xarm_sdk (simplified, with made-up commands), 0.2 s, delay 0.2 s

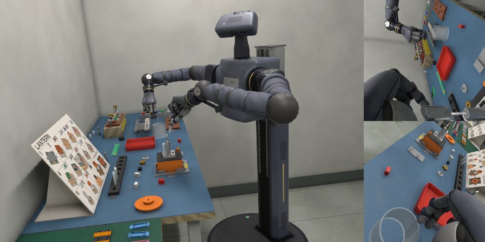R 347 -454 120, 0 0 -100, 33 94 0, 30, tips 15 24 124, 23 69 125, 6 69 125, -10 40 66, -22 39 60. L 435 51 213, 60 -33 -73, 32 93 -15, 8, tips 15 -31 124, 15 -62 125, 7 -45 63, -10 -42 56, -22 -42 51. Base. Camera 904 1241 555, -38 -89 -26, -91 41 -9
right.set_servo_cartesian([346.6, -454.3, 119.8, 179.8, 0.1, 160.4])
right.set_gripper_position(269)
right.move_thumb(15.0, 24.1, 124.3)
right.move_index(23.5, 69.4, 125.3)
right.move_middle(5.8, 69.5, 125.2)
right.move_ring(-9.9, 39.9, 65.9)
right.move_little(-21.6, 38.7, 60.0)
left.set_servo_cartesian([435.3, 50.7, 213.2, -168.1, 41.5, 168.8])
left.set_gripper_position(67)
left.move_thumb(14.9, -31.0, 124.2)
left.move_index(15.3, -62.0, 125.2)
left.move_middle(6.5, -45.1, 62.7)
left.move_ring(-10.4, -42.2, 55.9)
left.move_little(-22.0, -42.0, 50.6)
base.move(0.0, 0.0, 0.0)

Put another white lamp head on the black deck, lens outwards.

right.set_servo_cartesian([347.1, -454.4, 120.1, 179.8, 0.2, 160.4])
right.set_gripper_position(265)
right.move_thumb(15.2, 24.1, 124.3)
right.move_index(24.3, 68.5, 124.8)
right.move_middle(5.8, 69.3, 125.2)
right.move_ring(-9.9, 39.9, 65.5)
right.move_little(-21.4, 38.6, 60.0)
left.set_servo_cartesian([412.3, 56.2, 145.8, -164.4, 44.9, 171.5])
left.set_gripper_position(0)
left.move_thumb(16.7, -45.8, 119.8)
left.move_index(18.1, -48.6, 121.3)
left.move_middle(6.5, -45.1, 62.6)
left.move_ring(-10.6, -42.4, 55.8)
left.move_little(-21.6, -42.0, 50.5)
